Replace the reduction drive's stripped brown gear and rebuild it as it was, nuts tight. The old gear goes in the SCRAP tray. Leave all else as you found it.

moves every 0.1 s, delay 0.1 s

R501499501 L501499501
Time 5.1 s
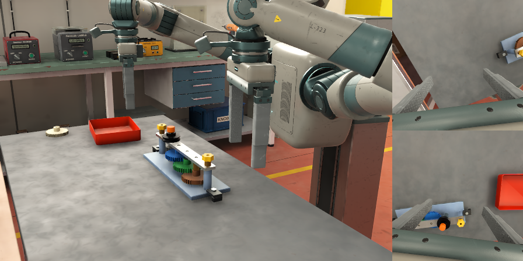C518 R450578552500600500480500598128e469522634 L523575439500600500480500598128e599536415

R501497501 L501497501
R501494501e500496498 L501494501e499494500
R501488501e500490498 L501488501e499488500
R501481501e499483499 L501481502e499481500
R501475502e499477498 L501475502e499475500
R501469502e500473498 L501469502e498471500
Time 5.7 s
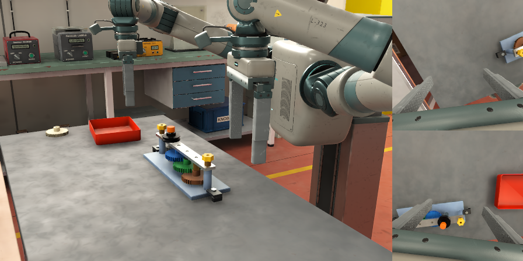C518 R450575551500600500480500598128e470519634 L523572439500600500480500598128e599533415

R501466501e501471498 L501466501e498469501
R501467501e500472497 L501467501e498469501
R501468501e500472497 L501468501e498469501
R501470501e500473498 L501469501e498470500
R501471501e500473498 L501470501e498471500
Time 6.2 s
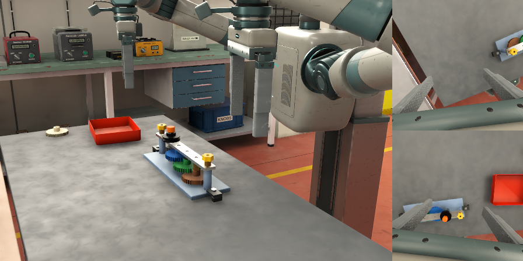C518 R450562551500600500480500598128e470507633 L523559439500600500480500598128e599521415

R501472501e499474498 L501471501e499472500
R501472502e499473499 L501471501e499471500
R501472502e499473499 L501471502e499470500
R501469502e500471498 L501469502e499469500
R501471501e500472498 L501470502e499470500
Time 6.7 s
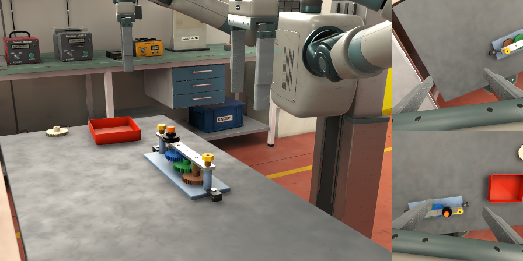C518 R450550551500600500480500598128e470496634 L523547439500600500480500598128e599510415

R501469501e500472498 L501469501e498470500
R501471501e499473498 L501471501e499471500
R501470501e499473498 L501470501e499470500
R501470502e500472498 L501470502e499470500
R501471502e500473498 L501470502e498471500
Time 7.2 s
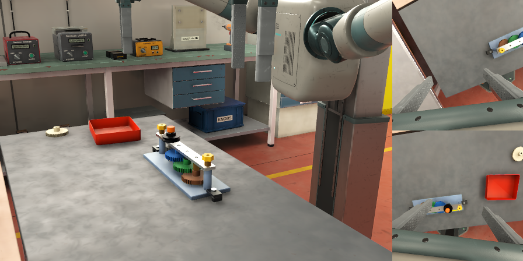C518 R450538551500600500480500598128e470484633 L523535439500600500480500598128e599498415

R501472502e500474498 L501472502e498472500
R501473501e499475498 L501473501e499472500
R501475501e499475498 L501475501e499473500
R501480501e498478499 L501479501e500476499
R501486502 L501485501
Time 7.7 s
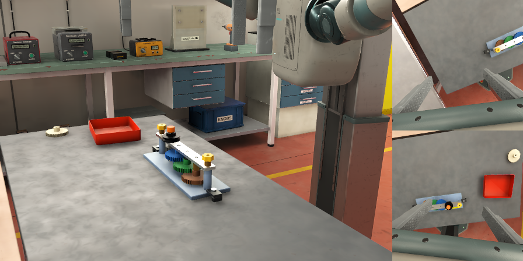C518 R450527551500600500480500598128e470472634 L523524439500600500480500598128e599486415

hold
hold
hold
hold
hold
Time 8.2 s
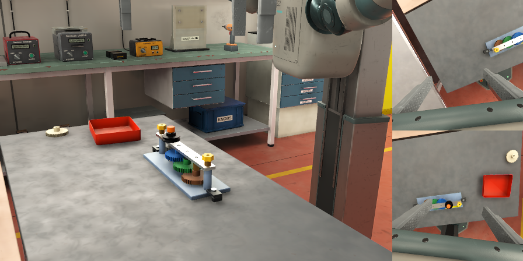C518 R450524552500600500480500598128e469469634 L523521439500600500480500598128e599483415

B500499502
R501498501 B501494513
B503485530
L501498503 B505477547
B506472557
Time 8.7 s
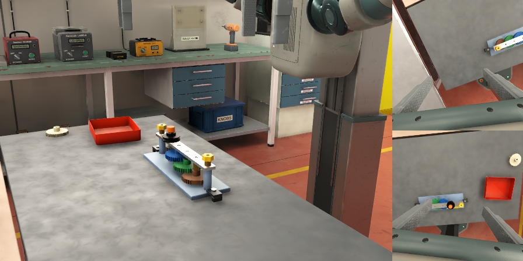C518 R451524546500600500474500597128e466468631 L530521438500600501474500597128e605482418

B506470561
B505472557
B504478547
B503485532
B502494514
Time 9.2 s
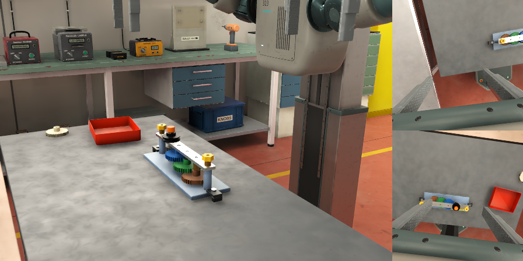C518 R454524531500600500455500589128e452468616 L554520441500600500455500589128e632483436

hold
hold
hold
hold
hold
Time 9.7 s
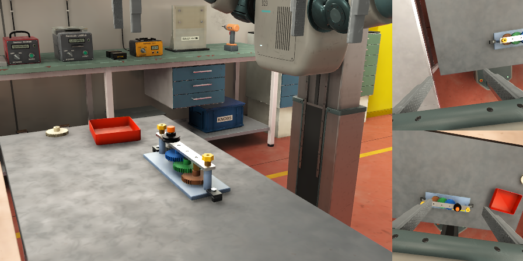C518 R454524529500600500454500589128e451468613 L555521440500600501454500589128e635483438

hold
hold
hold
hold
hold
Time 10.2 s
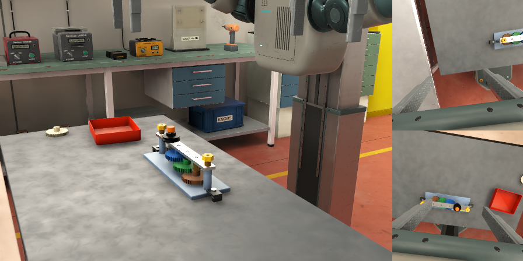C518 R454524529500600500454500589128e451468614 L555521441500600500454500589128e635483438

hold
R504506504500506500460 L496505508500504500460
R508513506500512500460 L491512514500509500460e491503496
R512520509500518500460 L484521521500516500460e485505494
R513523510500521500460 L478528527500520500460e480507492
R514525511500523500460 L475532531500523500460e477505492
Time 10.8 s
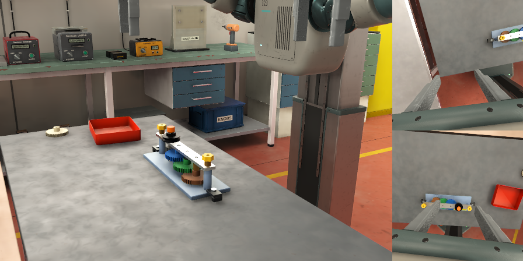C518 R456527530500600500464500593079e450469615 L553524444500600500462500592088e633483437

R515525511499524500487 L474534533500524500484e475500493
R515525511499524500500 L474534533500525501500e474495495
R516525512500524500500 L475534534500525501500
R516525511500523500500 L475534534500525501500
R515525511500524499500 L474534533500525501500
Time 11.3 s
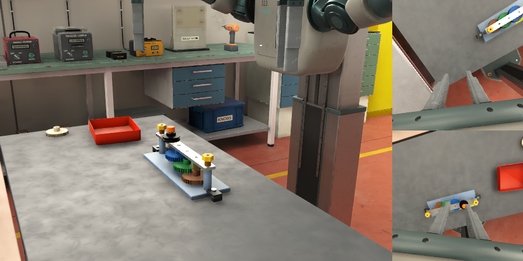C518 R462538534500600500496500600037e448471618 L542538456501600500495500600043e623483435

R515525511500524499500 L474534533501525501500
R515526511500524499500 L474534533501525500500
R515526511500523500500 L474534534501525500500e457491499
R515525511500523500500 L474534533500525501500
R515525511499524500500e499503501 L475534533500525501500
